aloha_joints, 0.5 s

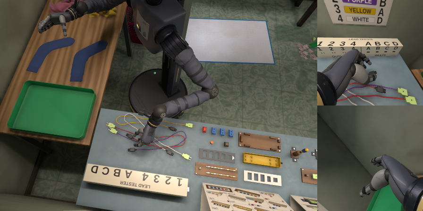R joints 15 40 -9 134 17 -39 105, 536 -170 432, 57 82 -6, 80 -53 28, 96, tips 15 -12 123, 21 106 124, 4 106 125, -13 107 122, -28 104 102. L joints -32 40 24 125 19 -54 90, 431 447 128, 57 -31 -76, -47 -88 1, 21, tips 15 -22 125, 15 -72 126, 6 -44 75, -10 -41 66, -21 -39 60. Torso joints 733. Base. Camera 522 787 1383, -22 -33 -92, -86 52 2
[-0.554, 0.689, 0.416, 2.188, 0.326, -0.946, 1.564, 0.22, 0.015, -0.022, 0.125, 0.015, -0.072, 0.126, 0.006, -0.044, 0.075, -0.010, -0.041, 0.066, -0.021, -0.039, 0.060, 0.260, 0.700, -0.153, 2.347, 0.304, -0.673, 1.837, 1.00, 0.015, -0.012, 0.123, 0.021, 0.106, 0.124, 0.004, 0.106, 0.125, -0.013, 0.107, 0.122, -0.028, 0.104, 0.102, 0.733, 0.000, 0.000, 0.000]

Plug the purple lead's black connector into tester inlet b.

[-0.542, 0.637, 0.364, 2.120, 0.269, -0.867, 1.545, 0.22, 0.015, -0.022, 0.124, 0.014, -0.073, 0.126, 0.006, -0.044, 0.075, -0.010, -0.041, 0.066, -0.021, -0.039, 0.060, 0.259, 0.700, -0.153, 2.347, 0.304, -0.672, 1.837, 1.00, 0.015, -0.012, 0.123, 0.021, 0.106, 0.124, 0.004, 0.106, 0.125, -0.013, 0.107, 0.122, -0.028, 0.104, 0.102, 0.733, 0.000, 0.000, -0.001]
